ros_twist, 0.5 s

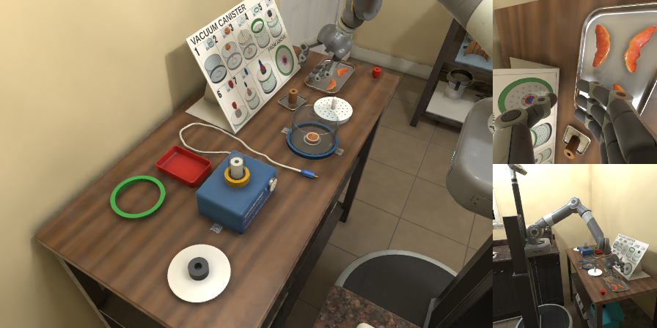R 628 -331 50, 42 1 -91, -91 -3 -42, 32, tips 0 -45 176, 30 11 178, 0 11 178, -30 11 178. Base. Camera 246 751 776, 35 -59 -73, -86 -51 0

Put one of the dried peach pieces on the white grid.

twist: {linear: {x: -0.003, y: 0.000, z: -0.033}, angular: {x: 0.00, y: 0.35, z: 0.00}}
gripper: {position: 0.032}
thumb: {thumb_x: 0.000, thumb_y: 0.000, thumb_z: 0.000}
index: {index_x: 0.000, index_y: 0.000, index_z: 0.000}
middle: {middle_x: 0.000, middle_y: 0.000, middle_z: 0.000}
ring: {ring_x: 0.000, ring_y: 0.000, ring_z: 0.000}
cmd_vel: {linear: {x: 0.000, y: 0.000}, angular: {z: 0.000}}
